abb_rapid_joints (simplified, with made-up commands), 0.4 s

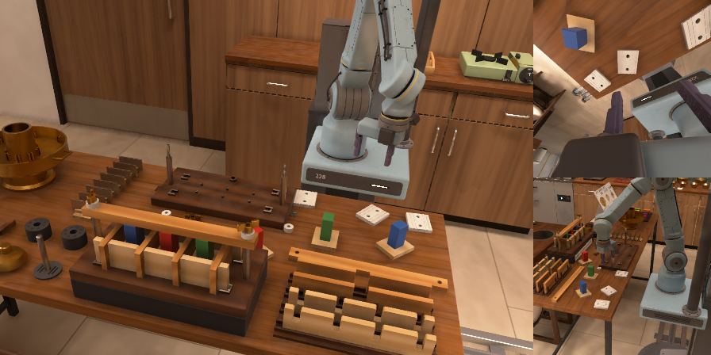R joints -15 11 5 127 -14 49 28, 397 120 187, 0 0 -100, -34 -94 0, 69. Torso joints 539. Base. Camera 1417 53 704, -84 -18 -51, -24 97 5
MoveAbsJ [-15.0,10.6,5.2,127.1,-14.4,49.3,28.1], v10, fine, tool0;
g_MoveTo 69.0;
Set_torso [538.9];
Set_base [0.0,0.0,0.0];

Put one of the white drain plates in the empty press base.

MoveAbsJ [-23.5,22.0,2.9,135.5,-9.6,26.3,52.7], v300, fine, tool0;
